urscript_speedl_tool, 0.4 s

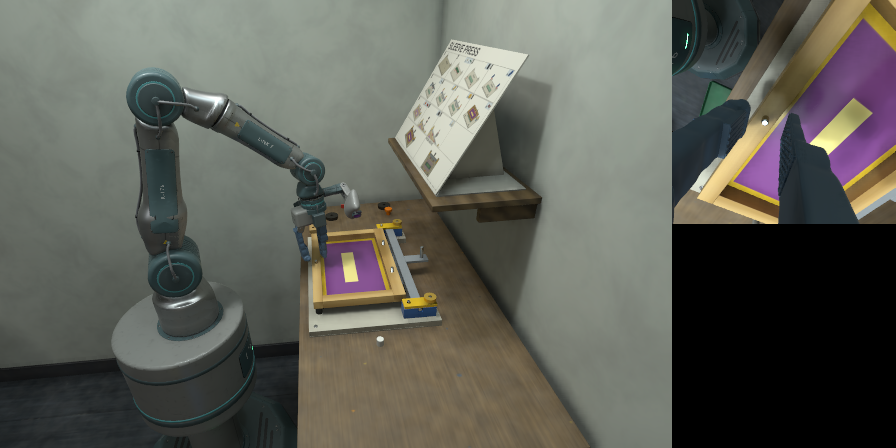R -76 603 945, 7 100 -5, 92 -5 39, 34. Base. Camera 1491, -3 48 88, 100 6 0

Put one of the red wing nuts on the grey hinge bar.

speedl(in_tool([0.094, 0.062, -0.030, -0.29, -0.11, -1.35]), a=5)
rq_move(107)
set_base([0.000, 0.000, 0.000])
